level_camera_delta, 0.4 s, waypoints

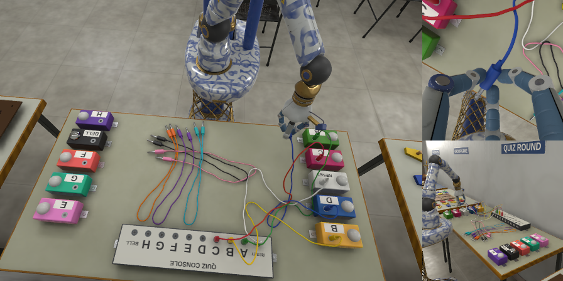R 286 660 411, 2 99 -12, -100 1 -4, 16, tips 0 -17 146, 13 8 145, -14 8 145. Base. Camera 844, 3 87 49, 100 -3 0

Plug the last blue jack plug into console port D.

R436472431476500499485t500518491i486487491m515487490 B500500500
